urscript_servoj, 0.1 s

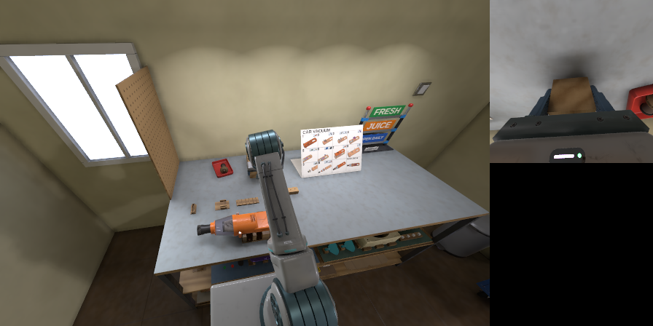R joints -4 54 -14 84 29 22 -23, 734 -56 812, 38 -3 -92, 6 100 0, 70. Torso joints 506. Base. Head -10 40. Camera 7 135 1527, 75 -13 -64, -17 -99 0
servoj([-0.0678, 0.9489, -0.2385, 1.4692, 0.4998, 0.3836, -0.4041])
rq_move(93)
set_torso([0.506])
set_base([0.000, 0.000, 0.0000])
set_head([-0.1709, 0.7009])

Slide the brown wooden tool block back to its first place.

servoj([-0.0768, 0.9725, -0.2562, 1.4208, 0.4938, 0.4020, -0.3849])
rq_move(116)
set_head([-0.1723, 0.7006])
